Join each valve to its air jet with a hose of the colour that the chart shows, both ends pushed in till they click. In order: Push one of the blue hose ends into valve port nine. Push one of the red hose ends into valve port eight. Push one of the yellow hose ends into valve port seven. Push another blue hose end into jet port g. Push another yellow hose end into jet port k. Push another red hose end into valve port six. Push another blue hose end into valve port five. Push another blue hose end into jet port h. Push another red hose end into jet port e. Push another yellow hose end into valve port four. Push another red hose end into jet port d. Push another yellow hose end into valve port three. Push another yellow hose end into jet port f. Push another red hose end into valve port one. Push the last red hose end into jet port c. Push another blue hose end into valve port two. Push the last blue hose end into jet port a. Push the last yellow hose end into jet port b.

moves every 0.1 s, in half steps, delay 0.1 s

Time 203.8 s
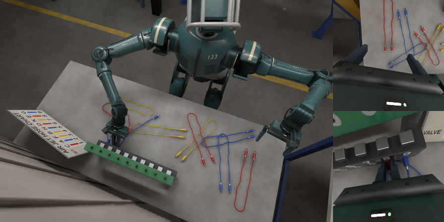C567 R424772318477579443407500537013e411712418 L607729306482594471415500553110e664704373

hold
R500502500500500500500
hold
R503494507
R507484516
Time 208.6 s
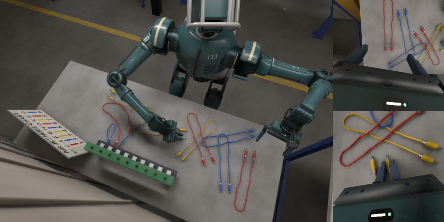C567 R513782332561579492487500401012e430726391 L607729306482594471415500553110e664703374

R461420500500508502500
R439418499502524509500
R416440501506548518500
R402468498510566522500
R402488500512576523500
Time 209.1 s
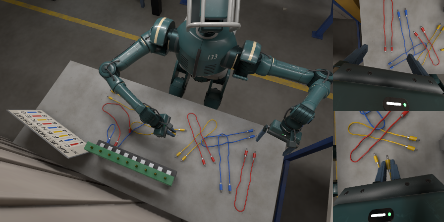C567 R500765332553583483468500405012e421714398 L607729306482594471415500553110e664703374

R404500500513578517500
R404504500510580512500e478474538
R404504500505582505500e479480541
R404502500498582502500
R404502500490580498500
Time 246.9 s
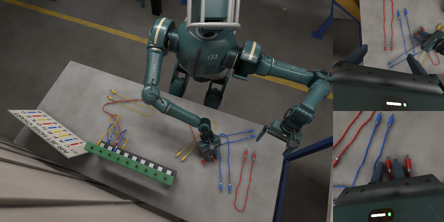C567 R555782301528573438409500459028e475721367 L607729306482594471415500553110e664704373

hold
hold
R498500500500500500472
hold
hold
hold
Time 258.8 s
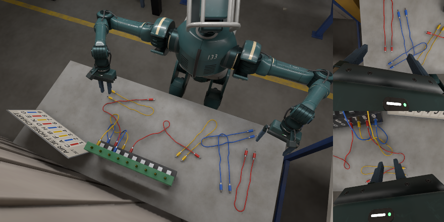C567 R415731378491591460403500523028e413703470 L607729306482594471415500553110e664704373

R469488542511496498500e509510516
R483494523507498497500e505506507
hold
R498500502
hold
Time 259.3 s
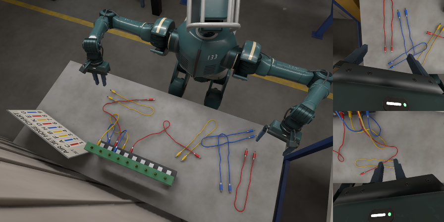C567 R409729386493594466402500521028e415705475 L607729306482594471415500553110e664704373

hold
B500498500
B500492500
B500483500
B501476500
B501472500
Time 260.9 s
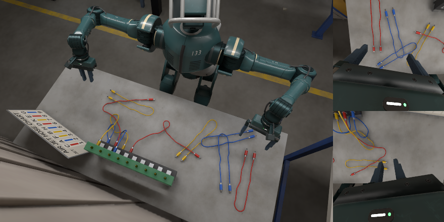C567 R392729393493594466402500521028e397705481 L590729313482594471415500553110e647704380

L504506503500488500460
L505514507500474500460
L509524516500450500460
L515534524500428502460
L517540528500418502460
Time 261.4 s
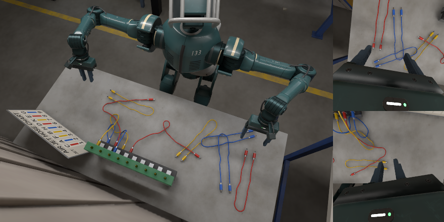C567 R392729393493594466402500521028e397705481 L591733315491594467404501528086e647705381

L516542530500416502460
L518542530498416502460
L518540530496416501465
L518538530494416499500
L516538530493416494500
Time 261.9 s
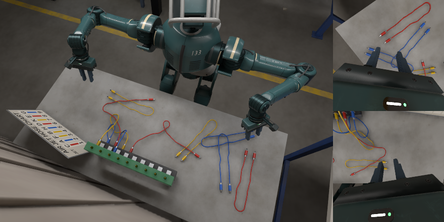C567 R392729393493594466402500521028e397705481 L596743323518593467412500452041e648704383

L518540532491418492500
L517540534490418488500
L517540534491418484500
L517542536494418482500
Re498500500 L519548537496420481500e472498449
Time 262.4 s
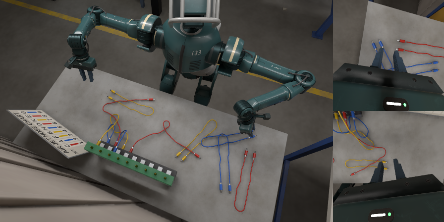C567 R392729393493594466402500521028e397705481 L601754332548586485469501405028e643704372

Re498500500 L519556537498424481500e473494453
L519568528499444485500e480500467
L516580520500466492500e486512479
L512566509e492510488
L508542502500496500500
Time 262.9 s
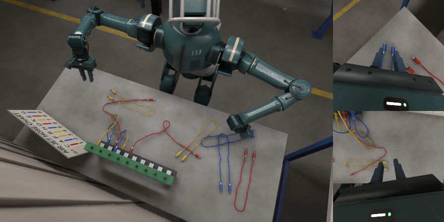C567 R392729393493594466402500521028e397706481 L606771340561579512520500402028e637705362

L502518500
hold
L500500500
hold
hold
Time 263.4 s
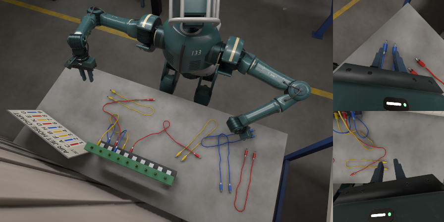C567 R392729393493594466402500521028e397706481 L606775340560579513520500402028e637705361

L505506505
L510514512500498500500
L517524516
L521532517500498500500
L516530512
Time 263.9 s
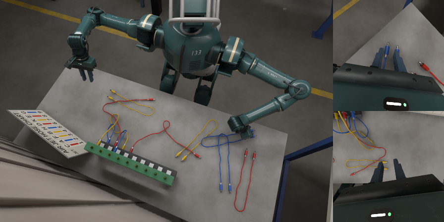C567 R392729393493594466402500521028e397706481 L609779342560579513521500402028e638706363

L509522506
L504510501
hold
hold
L500500500500500500472
hold
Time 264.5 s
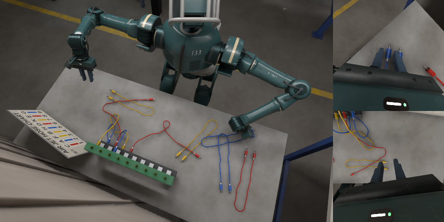C567 R392729393493594466402500521028e397706481 L611783343560579513522500402028e639707364

hold
hold
hold
hold
L498496500
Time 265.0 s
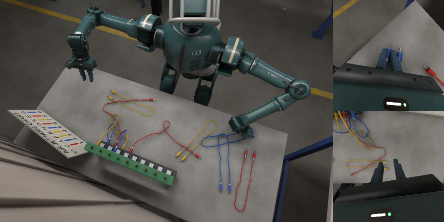C567 R392729393493594466402500521028e397706481 L611783343560579513522500402013e639707364

L492484498500502498500
L484466497501506496500
L471438494501514494500
L457414491502520492500
Re498500500 L453416490502522492500e471464461
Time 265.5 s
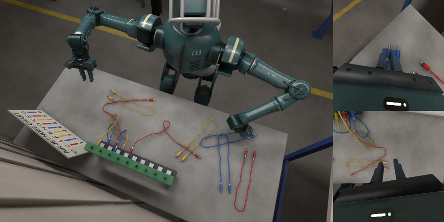C567 R392729393493594466402500521028e397706481 L607775343562577510516500401013e638706362

L453430490499522494500e460444455
L453438488499522494500e455434454
L448438487501526494500e450436457
Re500494502 L428428483499536494500e431428451
L410418479498544491500e413420449
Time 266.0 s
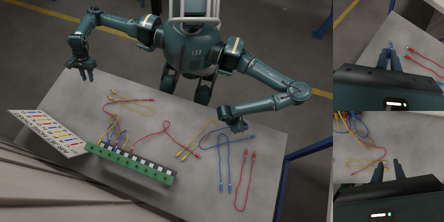C567 R392729393493594466402500521028e397706481 L594756340567574496494500400013e628692351

L403416477500548492500e406414460
L403416475499550494500e405398484
L405410474497552495500e411378516
L413404476497552495500e433388537
L423394478497552495500e462404555
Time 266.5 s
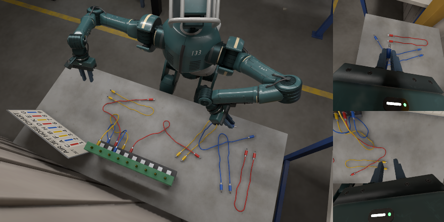C567 R392729393493594466402500521028e397705481 L569734333563569464451500413013e603666345

L433388478497550495500e490428557
L443382478495550497500e514456550
L453380480495548497500e530476543
L463376480495546497500e538484541
L469374483496544497500e539492537
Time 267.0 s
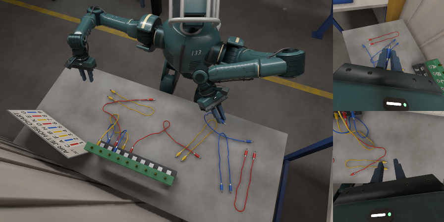C567 R392729393493594466402500521028e397705481 L552704327542566437417500445013e602649358

L475372484496544497500e538502524
L481372486495542497500
L487374485495540497500
L486372487495540497500
L486374487496540499500
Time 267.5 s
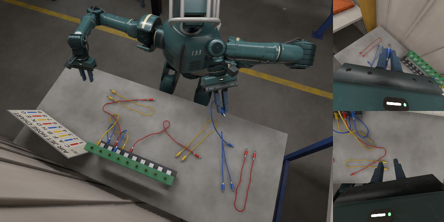C567 R392729393493594466402500521028e397705481 L545670323514563424402500481013e611649365

L486376487496538499500e501490515
L486388489494534499500e493486513
L488406491494530499500e488488508
L493438494498520500500
L497464495498512500500
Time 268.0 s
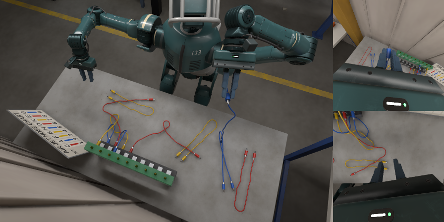C567 R392729393493594466402500521028e397705481 L542639320488561421401500515013e610646368

L496484497
hold
hold
hold
hold
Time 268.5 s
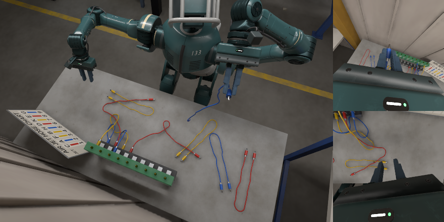C567 R392729393493594466402500521028e397705481 L541634320484560422402501520013e609646369

hold
hold
hold
hold
hold
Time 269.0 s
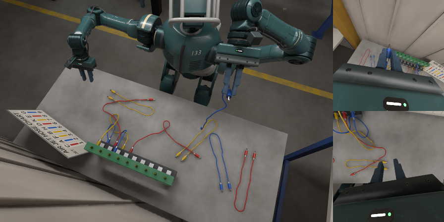C567 R392729393493594466402500521028e397705481 L541634319484560422402501520013e609646369

hold
hold
hold
hold
hold
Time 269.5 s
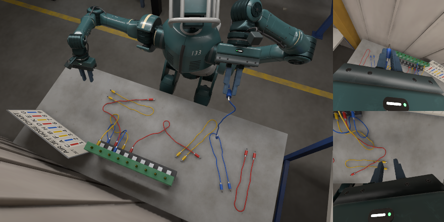C567 R392729393493594466402500521028e397705481 L541634319484560422402501520013e609646369

hold
hold
hold
hold
hold
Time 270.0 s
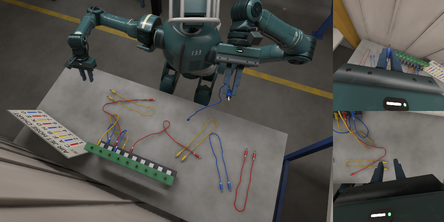C567 R392729393493594466402500521028e397705481 L541634319484560422402500520013e609646369

hold
hold
hold
hold
hold
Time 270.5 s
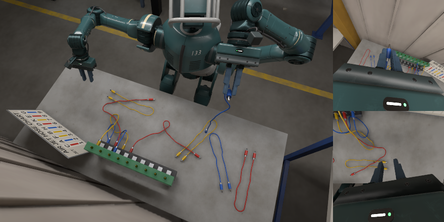C567 R392729393493594466402500521028e397705481 L541634319484560422402501520013e609646369

hold
hold
hold
hold
hold
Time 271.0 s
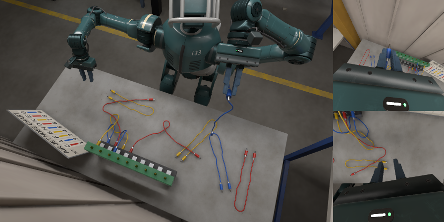C567 R392729393493594466402500521028e397705481 L541634319484560422402501520013e609646369

hold
hold
hold
L486504509500502500500
L467510520500504500500
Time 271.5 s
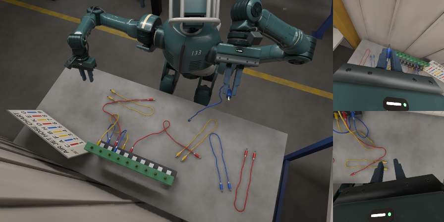C567 R392729393493594466402500521028e397705481 L541634319484560422402500520013e609646369

L435520535500508500500
L408530548502514500500
L395538553502516500500e453476502
L393542551502514500500e445478499
L396548546502512500500e435488480
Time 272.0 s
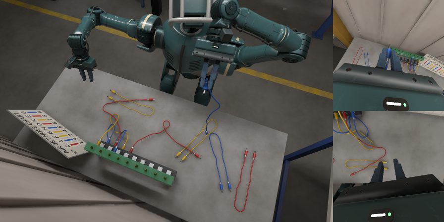C567 R392729393493594466402500521028e397706481 L523640329477560424404500529013e601642368

L398558536502510500500e432494473
L403568524502508500500e432494482
L406574519502506498500
L408578511504504499500
L411584504504504499500
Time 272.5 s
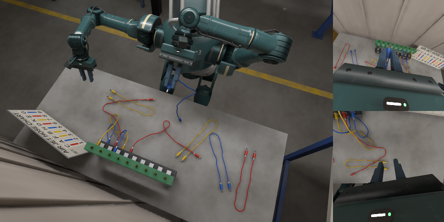C567 R392729393493594466402500521028e397706481 L496656338472562426407500536013e583639364

L416586499
L423590498504502499500
L427594497506500499500e429518487
L432598492506500499500
L441602490504502499500
